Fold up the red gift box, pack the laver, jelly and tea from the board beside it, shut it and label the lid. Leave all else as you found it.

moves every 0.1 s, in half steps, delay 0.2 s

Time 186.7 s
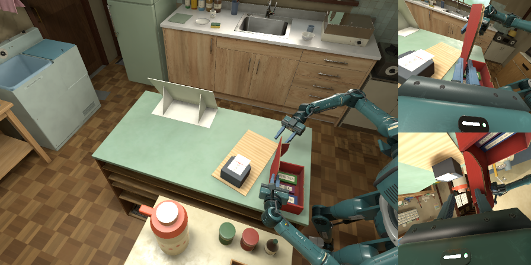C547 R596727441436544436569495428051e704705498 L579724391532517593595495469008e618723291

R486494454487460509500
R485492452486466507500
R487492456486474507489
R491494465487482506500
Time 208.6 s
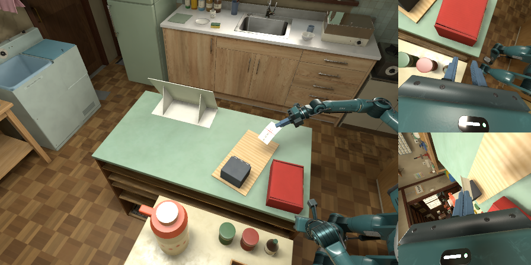C547 R596724465416553487552585508000e717695469 L598733346512582556598500480031e624698247

R506506477501510502500 L497500517498514504500
R511510462502514503500 L493500526496522508500
R515514450499518503500e511484502 L492500534493528512500
R517514439499522503500e504510502 L493500540492532513500
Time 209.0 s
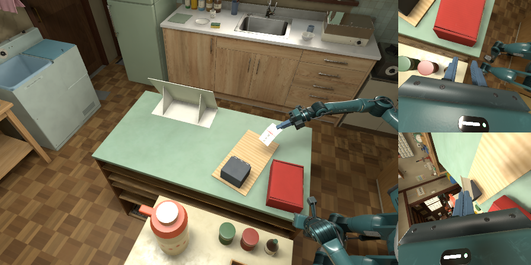C547 R597724461415552492552585506000e718693469 L598733348514583554596502473031e621698249

R516516434501524504500 L492500546492536513500
R515514432502526506500 L489500548492540513503
R518516429503528508500 L488502551490542514500
R518514426503532508500 L489502555489544517500
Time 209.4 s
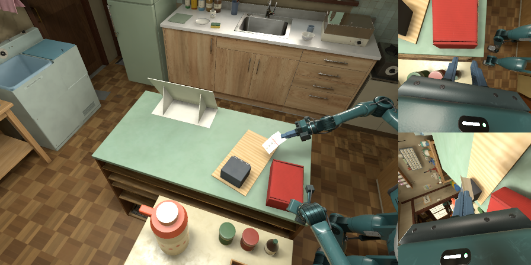C547 R600727448413549508549587498000e719694469 L596733357518587545586509449031e612699261

R517514424501532509500 L491500556489544517500
R517514424501532509500 L489500555491546515500
R519514427503532508500e427520455 L488500554492544517500
R520516425504532507500e418500444 L489500555490546518503
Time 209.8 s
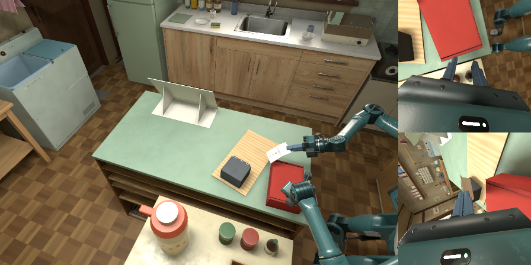C547 R604730432414544528542590489000e711703465 L594733369520593532563512423034e603700279

R519516427504532507500e413480433 L489500555489544517500
R520516429502532506500e414472425 L488500554489544517500
R518514433502530506500e421474416 L488500554491544515500e497480583
R515512440503528505500 L489498555491544515500
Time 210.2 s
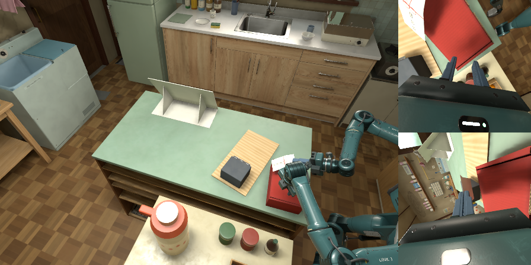C547 R608733415421538549533593481000e694703454 L591733381517597518531512406037e599698297

R512508456502520503500e453482435 L489498555492544517500
R508508473501512502500e472480458 L489504553490544518503
L489500553489544517500
L490498547493538514500
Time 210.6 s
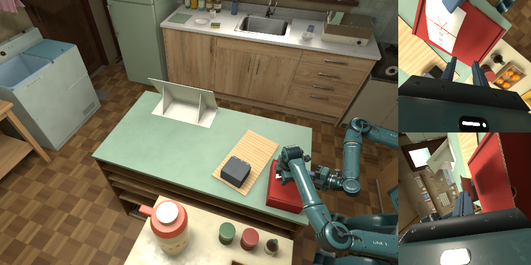C547 R611736403429534562526594477000e679700438 L589734393509599507497507400037e600694315

L493500533495526511500
L496500519497516507500
L498500508
L499500503
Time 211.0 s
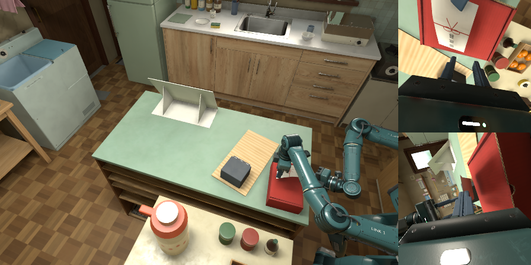C547 R612736403430534563525594477000e678698435 L587734401501600500474501404040e603691329

L500500500500500500500
hold
R500502500 L500500500
R500508500e497496499
R502516499e498494497 L501502502
R503526498e494492492 L506506506
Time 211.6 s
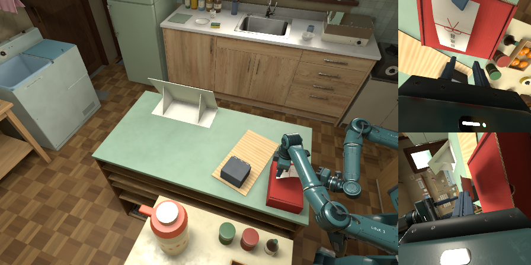C547 R611736403430534563526594477000e678698435 L587734402500600500471500404040e603691330

R504536499e492490484 L512516511
R507540500e492486484 L520528520
R509540499e492488484 L529538526
R509534499e492486484 L531544530
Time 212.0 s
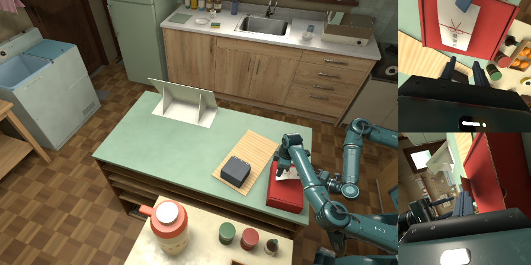C547 R612740402430534563525594477000e677697433 L588734403500600500471500404040e604691331

R509528499e491484479 L525546524
R506520498e493486483 L514548514
R504512499e496494491 L506548506
L503540501
